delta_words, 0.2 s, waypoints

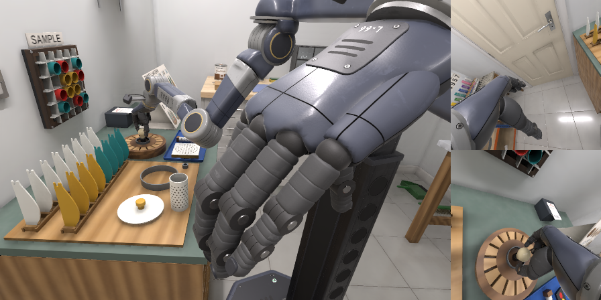R -326 401 948, 1 100 1, -74 0 67, 28, tips 15 17 125, 15 76 126, 7 43 74, -10 41 66, -21 39 59. L 51 126 149, 0 100 0, 94 0 35, 96, tips 15 12 123, 21 -106 124, 4 -106 125, -13 -107 122, -28 -104 102. Base. Camera 485, 2 44 90, 100 -5 0

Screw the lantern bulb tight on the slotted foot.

R right 0 ccw 25 open 1t500500500i500500500m500500500l500500500 L right 0 B500500500
